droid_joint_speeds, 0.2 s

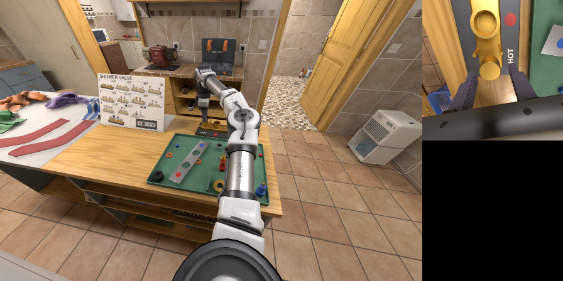R joints 3 103 -95 44 -78 95 121, 890 222 958, 2 0 -100, -98 -17 -1, 49. Torso joints 582. Base. Camera 251 21 1381, 72 19 -67, 25 -97 0

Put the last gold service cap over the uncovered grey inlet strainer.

[0.72, 0.14, 0.21, 1.21, 0.10, -0.04, -0.61, 0.56, 0.000, 0.000, 0.000, 0.00]
